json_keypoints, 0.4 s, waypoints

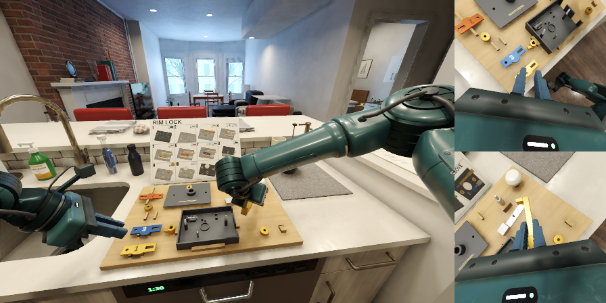R 509 -137 1021, 52 -40 -75, -61 -79 -1, 11. L 420 205 1037, 34 -50 -80, -81 -59 3, 18. Base. Camera 121 -11 1358, 90 -11 -41, -13 -99 0
{"right": {"points": [446.2, -89.3, 1111.7, 518.6, -124.5, 1021.4, 499.6, -149.3, 1021.2]}, "left": {"points": [379.8, 265.5, 1132.7, 405.3, 194.1, 1037.8, 435.6, 216.3, 1036.7]}, "base": [0.0, 0.0, 0.000]}

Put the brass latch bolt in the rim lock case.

{"right": {"points": [439.1, -96.2, 1112.1, 517.2, -114.1, 1022.2, 510.1, -132.8, 1022.0]}, "left": {"points": [379.7, 265.3, 1132.8, 405.2, 194.0, 1037.9, 435.5, 216.2, 1036.7]}}
